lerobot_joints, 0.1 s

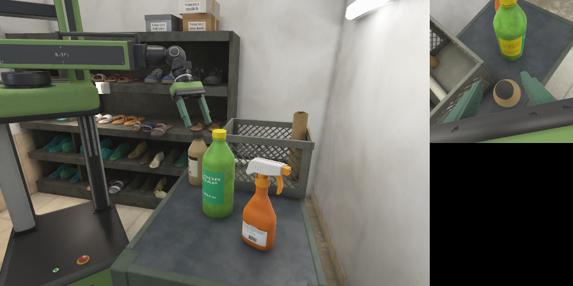R joints -59 16 -29 -71 60, 468 472 231, 56 4 -83, 8 -100 0, 70. Torso joints 594. Camera 1139 105 425, -79 51 -33, 54 84 1
{"j1.pos": -59.3, "j2.pos": 16.2, "j3.pos": -29.1, "j4.pos": -71.0, "j5.pos": 59.8, "grip.pos": 64, "t1.pos": 594.5}

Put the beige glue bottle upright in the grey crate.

{"j1.pos": -59.0, "j2.pos": 17.3, "j3.pos": -28.5, "j4.pos": -71.2, "j5.pos": 59.4, "grip.pos": 64, "t1.pos": 566.8}
